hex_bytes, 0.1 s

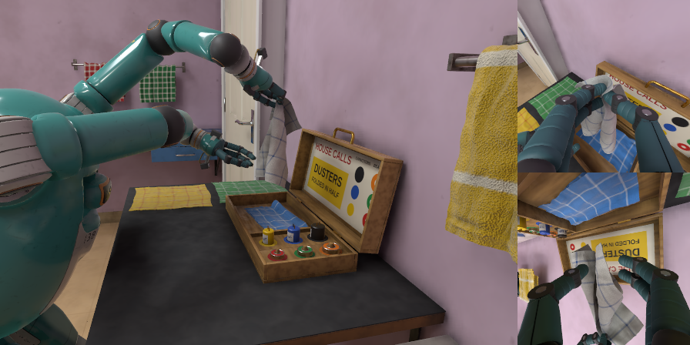R -31 240 1037, 90 37 -22, 23 0 97, 42, tips 0 -31 145, 12 29 147, -12 29 147. L 50 57 1005, 53 50 68, 79 1 -62, 0, tips 0 8 146, 12 -4 148, -12 -7 146. Base. Camera 413, 0 25 97, 100 -2 0

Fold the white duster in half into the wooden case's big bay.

7F6801818800800800A98800800800800800800800800800800800800800800800FFF800800800800800800800800800800800800
